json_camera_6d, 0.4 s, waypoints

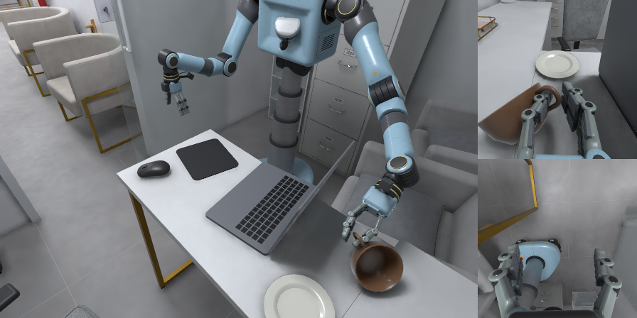R -282 -226 1304, 0 77 64, -69 -46 56, 104. L 272 197 700, -66 72 -21, -68 -46 57, 16. Camera 1484, 1 -78 -63
{"right": {"position": [-0.282, -0.226, 1.304], "rotation": [-0.726, 0.442, -0.527, -0.688, -0.462, 0.559], "gripper": 0.104}, "left": {"position": [0.272, 0.197, 0.700], "rotation": [-0.312, -0.518, -0.796, -0.679, -0.465, 0.569], "gripper": 0.016}}

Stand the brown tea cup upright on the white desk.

{"right": {"position": [-0.282, -0.226, 1.304], "rotation": [-0.726, 0.442, -0.527, -0.688, -0.463, 0.559], "gripper": 0.104}, "left": {"position": [0.272, 0.188, 0.728], "rotation": [-0.292, -0.542, -0.788, -0.673, -0.469, 0.572], "gripper": 0.016}}
